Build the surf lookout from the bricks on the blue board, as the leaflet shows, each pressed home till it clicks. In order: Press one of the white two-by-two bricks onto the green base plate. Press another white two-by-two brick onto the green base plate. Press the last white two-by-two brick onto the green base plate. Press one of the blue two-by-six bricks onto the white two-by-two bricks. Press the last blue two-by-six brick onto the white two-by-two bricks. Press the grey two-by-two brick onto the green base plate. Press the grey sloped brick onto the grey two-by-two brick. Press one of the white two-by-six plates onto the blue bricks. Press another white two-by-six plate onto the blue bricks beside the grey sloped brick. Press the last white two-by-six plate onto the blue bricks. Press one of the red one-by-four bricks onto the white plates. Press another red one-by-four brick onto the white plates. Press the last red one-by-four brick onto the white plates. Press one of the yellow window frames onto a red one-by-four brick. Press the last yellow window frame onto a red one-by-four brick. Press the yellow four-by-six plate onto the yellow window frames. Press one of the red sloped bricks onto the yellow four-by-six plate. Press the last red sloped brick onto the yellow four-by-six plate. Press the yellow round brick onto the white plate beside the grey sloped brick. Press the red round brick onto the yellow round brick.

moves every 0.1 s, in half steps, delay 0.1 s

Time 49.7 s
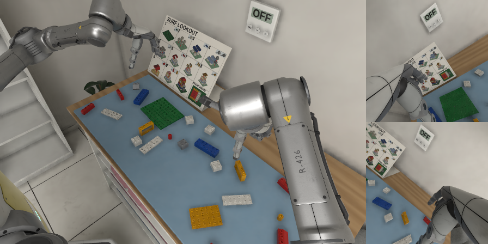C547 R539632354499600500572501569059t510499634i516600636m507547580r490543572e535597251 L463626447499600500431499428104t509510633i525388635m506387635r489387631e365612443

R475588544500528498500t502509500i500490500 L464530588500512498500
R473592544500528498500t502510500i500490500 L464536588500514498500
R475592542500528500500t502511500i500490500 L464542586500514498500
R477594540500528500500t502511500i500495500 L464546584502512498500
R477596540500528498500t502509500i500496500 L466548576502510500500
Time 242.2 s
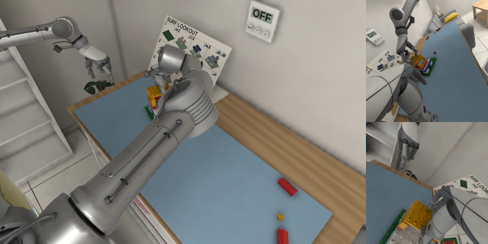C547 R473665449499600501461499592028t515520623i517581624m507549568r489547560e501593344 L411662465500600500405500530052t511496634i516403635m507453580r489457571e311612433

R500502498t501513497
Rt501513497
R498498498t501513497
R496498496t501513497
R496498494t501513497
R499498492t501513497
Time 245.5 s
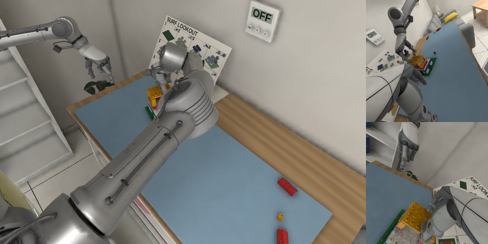C547 R475662450500600500458500591012t516529623i518568624m507547580r489543572e500593345 L411662465500600500405500530052t511496634i516403635m507453580r489457571e311612433

Rt501505500i500498500
R500498496t501505500i500495500
Rt501505500i500495500
Rt500501500i500499500
Rt501505499i501495498m500500499r500500499
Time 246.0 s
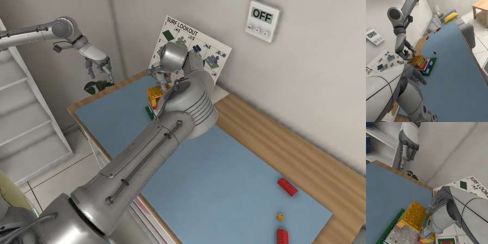C547 R475662450500600500458500591002t517537622i519563624m507547580r489543572e500593345 L411662465500600500405500530052t511496634i516403635m507453580r489457571e311612433

Rt500502500i500499500m499500500r500501500
Rt500503499i500497499r500500499
R500502496t500507498i501493497m500500498r500500498
R500510496t500502500i500498500m500500501r500499500
R498520496t500503501i500497501m500500501r500500501
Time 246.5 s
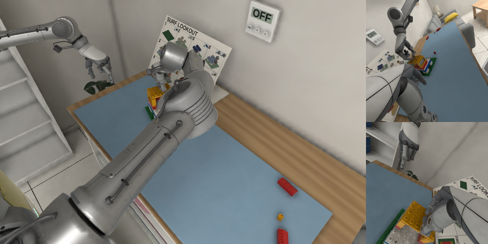C547 R475663450500600500458500591000t518543621i520558622m507547579r489543570e500594345 L411662465500600500405500530052t511496634i516403635m507453580r489457571e311612433

R498528498t500502501i500498502
R498532498t500503501i500497501
R500544496t501506499i501496498m500500499r500500499
R500546496t501512496i502490494m500500497r500500497
Rt502517494i503486492m500500496
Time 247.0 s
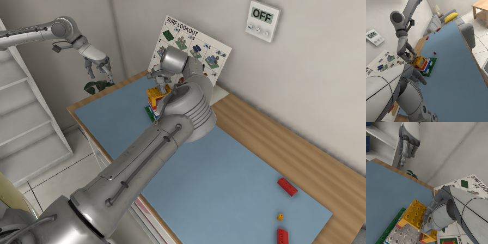C547 R475666450500600501459499591000t519544620i520555622m507547579r489543571e500597345 L411662464500600500405500530052t511496634i516403635m507453580r489457571e311612434

Rt501516495r500500497
Rt501516496m500500497r500500497
Rt501516496m500500497r500500497
R498526498t501514497i502490495
R500502496t500506500i501497499m500500502r500500502
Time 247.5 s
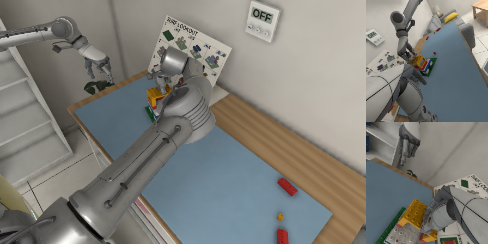C547 R475666450500600501459499591000t519544619i520554621m507547574r489544566e500597346 L411662464500600500405500530052t511496634i516403635m507453580r489457571e312612434

R500482496t499498502i499506502m500499504r500500505
R500464496t499494502i499508502m500499504r500500506
R498440494m500500502
R497422492m500501502
R496414494m500501502
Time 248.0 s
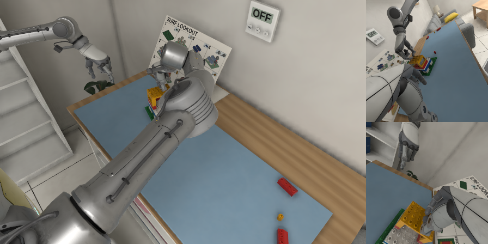C547 R475658450500600500458500591000t518539622i519562624m507546578r489543572e500589344 L411662465500600500405500530052t511496634i516403635m507453580r489457571e311611433

R498418498
R500430500
R500448498
R500468496
R500484496
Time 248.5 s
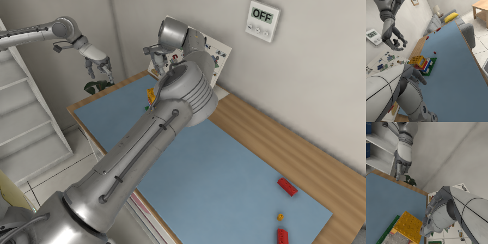C547 R475641450500600500458500591000t518539622i519563624m507547580r489543572e499581343 L411662465500600500405500530052t511496634i516403635m507453580r489457571e311612433

hold
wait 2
R500498496
Rt500499502i499502502
Rt498491507i498513508
Rt495474513i497530513
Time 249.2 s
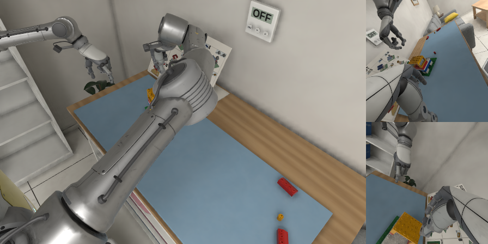C547 R475640450500600500458500591005t517536625i518567627m507547580r489543572e499581343 L411662465500600500405500530052t511496634i516403635m507453580r489457571e311612433

Rt493462510i497539508
Rt494462503i500533501
Ri500519497
Ri501508498
Rt499496499
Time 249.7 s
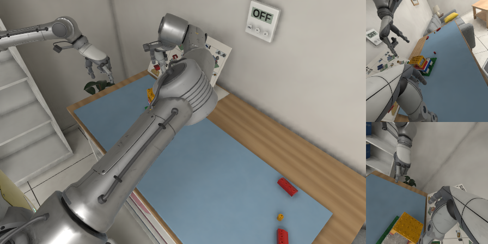C547 R475640450500600500458500591072t509491633i516612634m507547580r489543572e499581343 L411662465500600500405500530052t511496634i516403635m507453580r489457571e311612433

hold
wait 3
R500498496502498500500
R504496494504496502500
R511496491510492507500e519516491
R519496487513490511500e529520482
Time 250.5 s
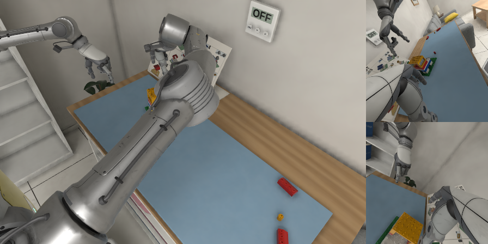C547 R475640450498600503456496590074t509490633i516613634m507547580r489543572e501582341 L411662465500600500405500530052t511496634i516403635m507453580r489457571e311611433

R525494486517490513500e536524477
R535492483523490514500e547530465
R545488481529490514500e553532456
R560488476533492514500e560542446
R576488471537496513500e563544436
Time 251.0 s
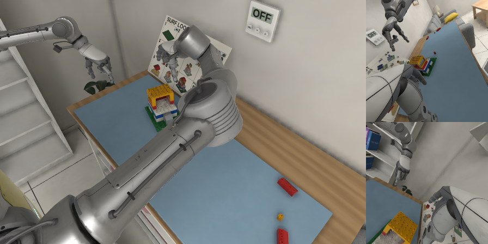C547 R485637447485596523450472582074t509490633i517613634m507547580r489543572e514587330 L411662465500600500405500530052t511496634i516403635m507453580r489457571e311612433

R593488465539504509500e566544423
R609494456538510505500e562544416
R626500445536516499500e559544406
R639514432533524492500e556548394
R646526416525530488500e548542389
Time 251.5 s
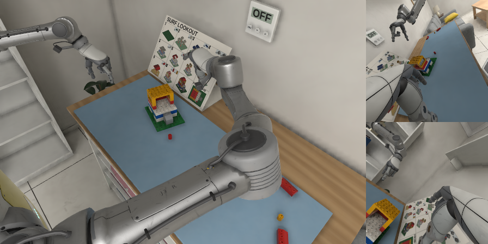C547 R514636437489583554458447573074t509490633i517613634m507547580r489543572e530597306 L411662465500600500405500530052t511496634i516403635m507453580r489457571e311612433

R650540399515532483500e541540383
R645554380506532478500e531532380
R634568363496530476500e523524373
R620582344486528477500e513518371
R609584323475528480500e503510370
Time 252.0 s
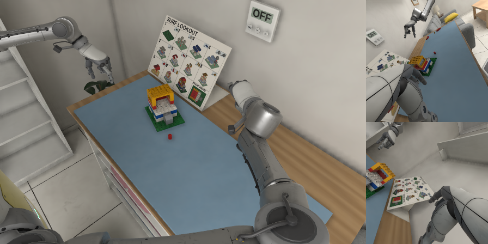C547 R552651405519581556469451582074t509490633i517613634m507547580r489543572e538604272 L411662465500600500405500530052t511496634i516403635m507453580r489457571e311611433

R603586299467532490500e492500361
R594574286464536505500e482490366
R579556289466540520500e473476378
R557536302470542530500e468468393
R535522318474538532500e463466403
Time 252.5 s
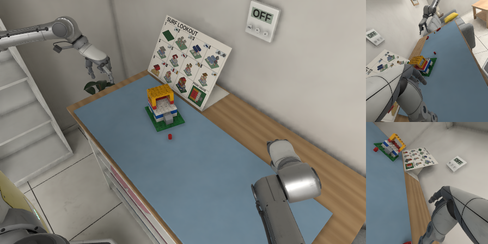C547 R574669352525594524500475597074t509490633i517613634m507547580r489543572e532601237 L411662464500600500405500530052t511496634i516403635m507453580r489457571e311612433

R514510339476532530500e464464421
R496504361478526526500e465466435
R486498387482520523500e469468452
R483494408484514521500e473470462
R483492433489510517500e480478474
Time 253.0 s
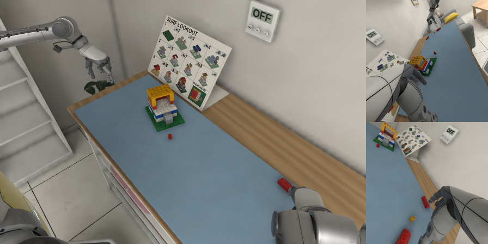C547 R573671317506600504524494597074t509490633i517613634m507547580r489543572e522591219 L411662464500600500405500530052t511496634i516403635m507453580r489457571e311612434

R485492453491508513500e487484485
R490494473e494494494
R495496488
hold
hold
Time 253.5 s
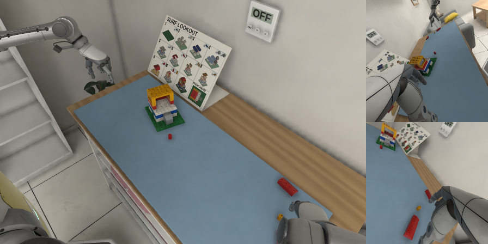C547 R571670310500600500527500596074t509490633i517613634m507547580r489543572e519589216 L411662464500600500405500530052t511496634i516403635m507453580r489457571e311612434

hold
hold
R498498500
R496498502
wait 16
R498498500
hold
hold
hold
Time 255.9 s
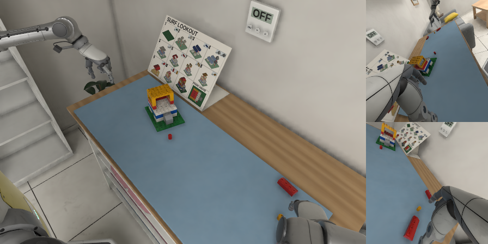C547 R570670310500600500527500596074t509490633i517613634m507547580r489543572e520589217 L411662464500600500405500530052t511496634i516403635m507453580r489457571e311612434

hold
R498500498t500501500i500498501
R498510498t501505501i500491502
R498524500t501508501i500489502
R498536500t502509500i500488500
R500542498t502510500i500497500
R500538498500502500500t501503500i500498500
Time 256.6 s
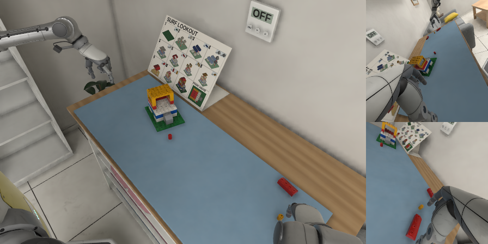C547 R570677310500600500527500596056t510501634i517599636m507547580r489543572e521592218 L411662464500600500405500530052t511496634i516403635m507453580r489457571e311612434

R498528498t501503500i500498500
R498512498500500500500t500505500i500494500r500500499
R498502500t500501500i500501500
Rt500502500i500499500
Rt500499500i500501500
R498500500
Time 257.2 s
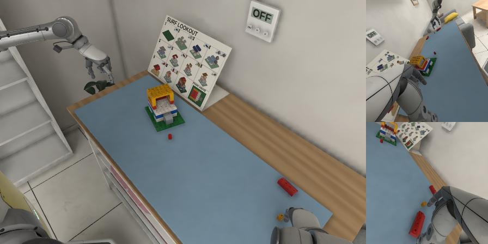C547 R570681310500600500528500596050t511505634i517597636m507547580r489543571e522594218 L411662464500600500405500530052t511496634i516403635m507453580r489457571e311612434

R498516500r500500501
R498536498t500501500
R498542498t501505500i500496500
R498538498i500493500
R500520500t501504500i500497500
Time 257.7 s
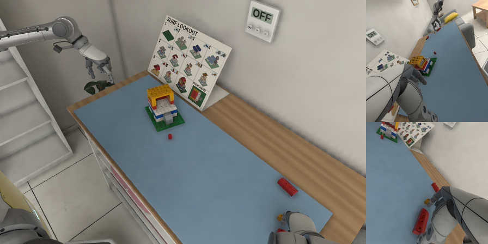C547 R570689311500600500528500596045t512509634i517593636m507547580r489543572e523598220 L411662464500600500405500530052t511496634i516403635m507453580r489457571e311612434

R498508498t501504500i500497500
Rt501504500i500497499
hold
Rt501503500i500496500
Rt500505500i500494500r500500499
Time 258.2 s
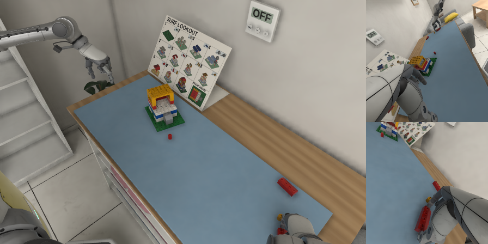C547 R570690310500600500528500596040t512512634i517590635m507547580r489543572e524598220 L411662464500600500405500530052t511496634i516403635m507453580r489457571e311612434

Rt501517498i501482498m500500497r500500497
Rt502529495i503471495
Rt502532494i503470494m500500496r500500497
R498494500t503533493i503468493m500500497r500500497
R493484508500502500500t502532493m500500497r500500497
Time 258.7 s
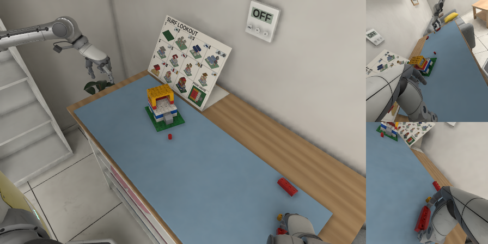C547 R570690310500600500528500596037t513514634i517587635m507547576r489544568e524598220 L411662464500600500405500530052t511496634i516403635m507453580r489457571e311612434

R487470517500504500500t502532493m500500497r500500497
R469462540500508500500t502532493m500500497r500501497
R453458561500512500500t502532493m500500497r500501497
R442456580500514500500t502532493m500500497r500501497
R440454586500516498500t502532493m500500497r500501497
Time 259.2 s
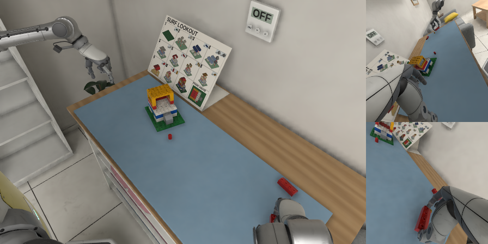C547 R562681322500600500535500594037t513514634i517587635m507547571r489545563e525599222 L411662464500600500405500530052t511496634i516403635m507453580r489457571e311612434

R435454588500516500500t502532493m500501497
R435454588500516500500t502532493r500501499
R435454590502516500500t502532493m500501499r500501499
R435456588502518500500t502532493e531530572
R435458588500518500500t502532493
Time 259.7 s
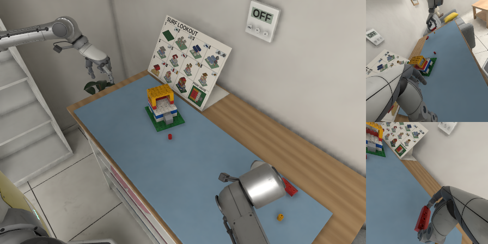C547 R546669346500600500549500587037t513514634i517587635m507548568r489546560e531606235 L411662464500600500405500530052t511496634i516403635m507453580r489457571e311612434

R435460590500516500500t502532493
R435464592500516500500t502532493
R433464591500516500500t502532493
R433468591500518500500t502532493
R433472591500518498500t502532493e504518635
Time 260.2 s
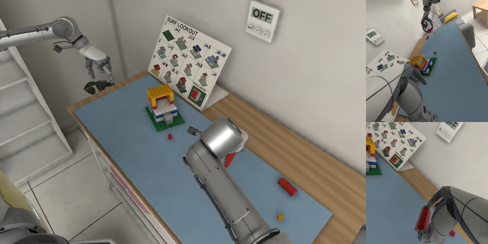C547 R530660370499600500562501578037t513514634i517587635m507548568r489546560e537614262 L411662465500600500405500530052t511496634i516403635m507453580r489457571e311612434

R433476591500518498500t502532493e496510636
R433478593500516498500t502532493
R433482593500516500500t502532493
R431482593500518500500t502532493
R431488591500518500500t502532493
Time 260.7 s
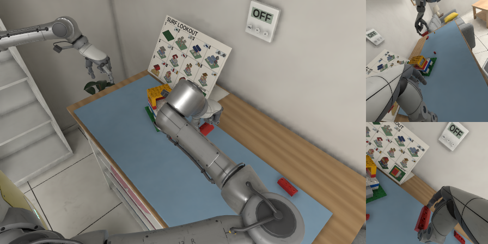C547 R513655395500600499574501567037t513514634i517587635m507548568r489546560e533616297 L411662465500600500405500530052t511496634i516403635m507453580r489457571e311612433

R433490591502518498500t502532493e449498627
R433494591502518498500t502532493e441496620
R433498593502518498500t503532493e434498613
R433502593502518500500t503532493e424498613
R433504593502518500500t503532493e416498606
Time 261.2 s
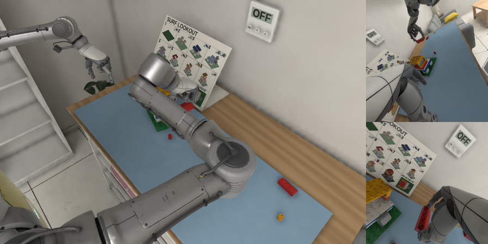C547 R495655419500600499584501554037t513514634i517587635m507548568r489546560e517615328 L411663465500600500405500530052t511496634i516403635m507453580r489457571e311612433

R433506591502518500500t503532493e409498600
R435508590502518498500t503532493e399500595
R438508586502516498500t503532493e395492587
R444508578502514498500t503532493e401472571
R462510555504510500500t503532493e426478549
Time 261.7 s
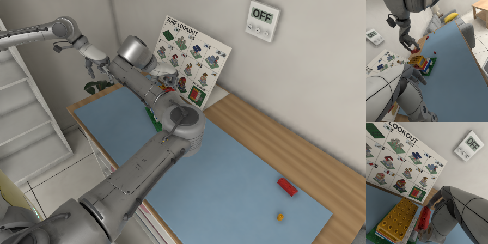C547 R478657443500600498592501540037t513514634i517587635m507548568r489546560e492612351 L411663465500600500405500530052t511496634i516403635m507453580r489457571e311612433

R480510531504506500500t503532493e452494531
R493508510t503532493e477504514
Rt503532493
Rt503532493
R502498498t503532493
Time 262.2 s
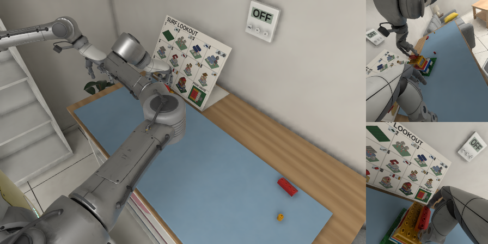C547 R475659447500600499593500538037t513514634i517587635m507548568r489546560e487611354 L411662465500600500405500530052t511496634i516403635m507453580r489457571e311612433

Rt503532493
R500500496t503532493
R500502494502502500500t503532493
R501504492502504500500t503532493
R501506492t503532493
Rt503532493
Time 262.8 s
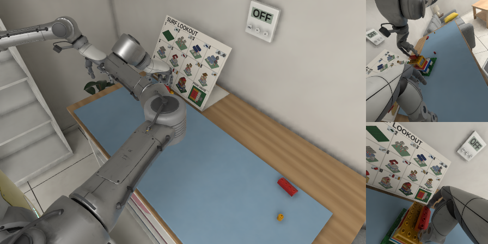C547 R476660447500600500593500536037t513514634i517587635m507548568r489546560e487612354 L411662465500600500405500530052t511496634i516403635m507453580r489457571e311612433

R500502496t503532493
Rt503532493
R500500498t503532493
R500500500t503532493
R498500500t503532493
R496500496t503532493
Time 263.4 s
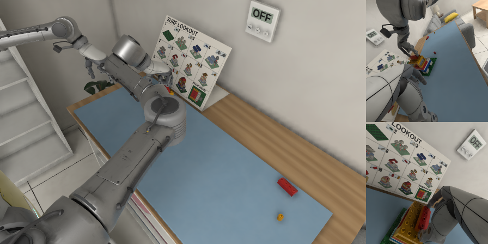C547 R476660447500600500593500536037t513514634i517587635m507548568r489546560e487612354 L411662465500600500405500530052t511496634i516403635m507453580r489457571e311612433

Rt503532493
R500502494t503532493
R502508494t503532493
R502516496t503532493
R502524496t503532493
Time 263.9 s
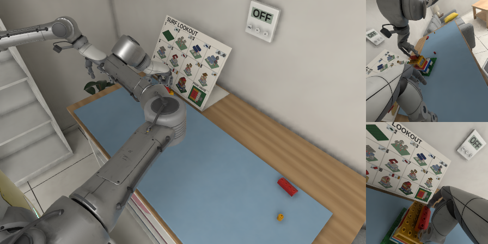C547 R475661447500600501593500536037t513514634i517587635m507548568r489546560e487613354 L411662465500600500405500530052t511496634i516403635m507453580r489457571e311612433

R502530494t503532494
R502530494t502531494
Rt502531494
Rt502532494
Rt502532494
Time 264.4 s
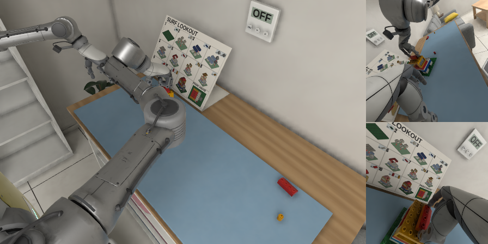C547 R475662447500600501593500536038t513514634i517587635m507548568r489546560e487614354 L411662464500600500405500530052t511496634i516403635m507453580r489457571e311612434

Rt502524496i502476496
R502510496t500508499i500492499
R500502498t500499500i500501500
R500500498
Rt500500501i500501500
R500498496t500501500i500501500
Rt500498500i500503500
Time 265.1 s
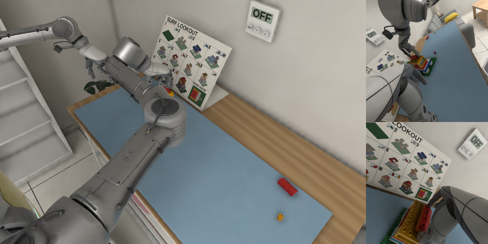C547 R475662447500600500593500536041t512511634i517589635m507548568r489546560e487614354 L411662465500600500405500530052t511496634i516403635m507453580r489457571e311612434

Rt499494500i500507501m500499504r500499504
Rt499492500i500509501m500498507r500499506
Rt499495500i499505500m500498508r500499506
Rm500500507r500499506
R500494496m500501505r500499505
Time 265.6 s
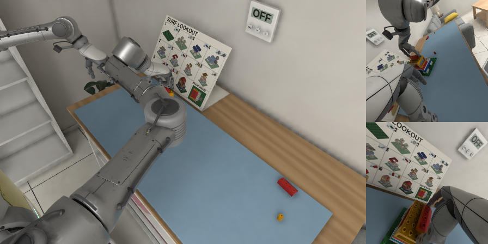C547 R476662447500600500593500536051t511504634i516597636m507546576r489545566e487614354 L411662465500600500405500530052t511496634i516403635m507453580r489457571e311612433

R500490496t500501500i500499500m500501504r500499504
Rt501505500i500495500
Ri500494500
Rt501505500i500495500
Rt501504500i500495500
